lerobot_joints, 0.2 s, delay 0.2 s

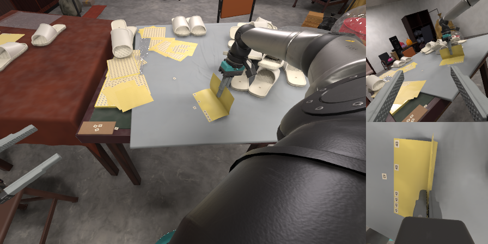R joints 39 71 -51 58 95 -74 -1, 360 -505 47, 7 19 -98, -33 -92 -21, 2. L joints 22 44 -33 89 -40 59 -109, 413 58 204, 14 -99 0, -95 -13 -29, 80. Torso joints 227. Camera 67 -49 529, 47 -40 -79, -66 -76 0
{"right_j1.pos": 39.0, "right_j2.pos": 70.7, "right_j3.pos": -50.7, "right_j4.pos": 58.0, "right_j5.pos": 94.8, "right_j6.pos": -73.7, "right_j7.pos": -1.3, "right_grip.pos": 2, "left_j1.pos": 22.4, "left_j2.pos": 43.7, "left_j3.pos": -33.5, "left_j4.pos": 89.5, "left_j5.pos": -40.3, "left_j6.pos": 58.9, "left_j7.pos": -109.3, "left_grip.pos": 100, "t1.pos": 226.8}

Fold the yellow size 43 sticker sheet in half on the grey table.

{"right_j1.pos": 39.8, "right_j2.pos": 67.3, "right_j3.pos": -48.5, "right_j4.pos": 44.1, "right_j5.pos": 99.4, "right_j6.pos": -76.7, "right_j7.pos": -13.7, "right_grip.pos": 0, "left_j1.pos": 22.4, "left_j2.pos": 43.7, "left_j3.pos": -33.5, "left_j4.pos": 89.5, "left_j5.pos": -40.3, "left_j6.pos": 58.9, "left_j7.pos": -109.3, "left_grip.pos": 100, "t1.pos": 226.8}
